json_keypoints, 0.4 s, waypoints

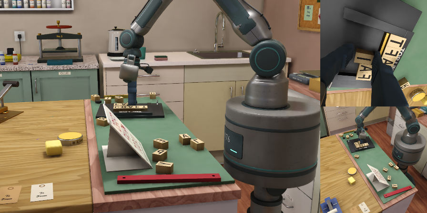R 473 -259 51, 5 18 -98, 23 95 19, 44. Base. Camera 817 1267 429, -28 -93 -24, -96 29 0
{"arm": {"points": [466.7, -280.6, 169.0, 465.1, -289.5, 45.1, 480.2, -228.0, 57.2]}, "base": [0.0, 0.0, 0.000]}

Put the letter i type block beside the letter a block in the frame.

{"arm": {"points": [464.9, -287.4, 170.2, 464.0, -293.6, 44.9, 480.9, -224.7, 62.8]}, "base": [0.0, -0.1, 0.000]}
